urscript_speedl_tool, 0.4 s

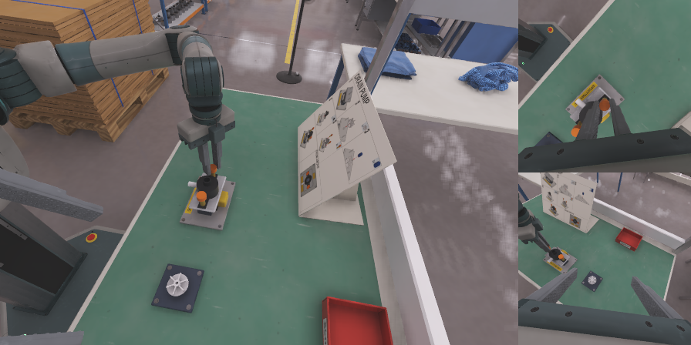R -175 272 90, 57 80 17, 28 0 -96, 128. L -92 487 439, 0 100 0, 71 0 70, 24. Base. Camera 590, 6 75 66, 100 -8 0

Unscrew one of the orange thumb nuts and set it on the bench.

speedl(in_tool([0.000, -0.001, 0.000, 0.00, 0.00, 0.00]), a=5) # right
rq_move(0) # right
speedl(in_tool([0.000, 0.000, -0.002, 0.00, 0.00, -1.83]), a=5) # left
rq_move(219) # left
set_base([0.000, 0.000, 0.000])
